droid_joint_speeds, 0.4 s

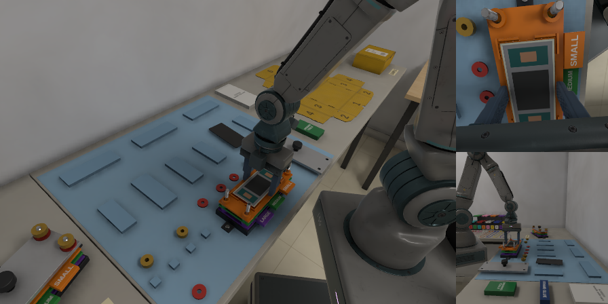R joints 0 12 -26 144 12 26 88, 327 -121 62, 0 0 -100, -82 57 0, 66. Torso joints 470. Base. Camera 412 360 543, 0 -77 -63, -99 -7 9

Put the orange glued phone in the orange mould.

[0.00, 0.00, 0.00, 0.00, 0.00, 0.00, 0.00, 0.27, 0.000, 0.000, 0.000, 0.000]
